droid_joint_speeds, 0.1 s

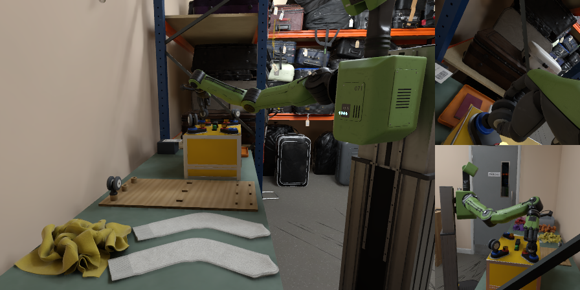R joints 41 72 56 -105 67, 287 -788 270, -16 -16 -97, -53 -82 22, 29, tips 15 25 124, 25 68 125, 8 69 125, -11 43 56. Torso joints 674. Base. Camera 793 569 391, -39 -90 -20, -92 40 0

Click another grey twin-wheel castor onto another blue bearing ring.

[0.03, 0.00, -0.01, -0.01, -0.01, 0.86, 0.000, 0.000, 0.000, 0.000, 0.000, 0.000, 0.000, 0.000, 0.000, 0.000, 0.000, 0.000, -0.003, 0.000, 0.000, 0.00]
